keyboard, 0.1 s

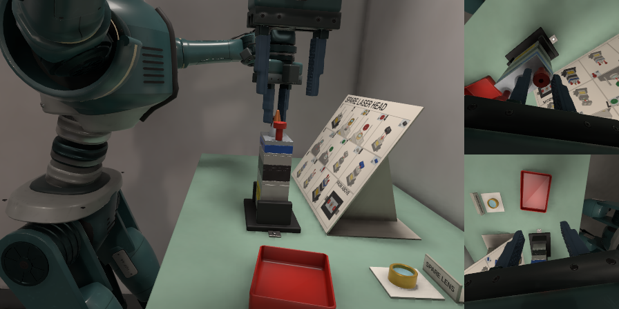R 75 10 470, 1 100 0, -99 1 -17, 60. L 99 85 760, 0 100 -1, 75 1 66, 34. Base. Camera 304, 1 22 97, 100 -5 0

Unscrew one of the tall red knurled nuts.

L> x19
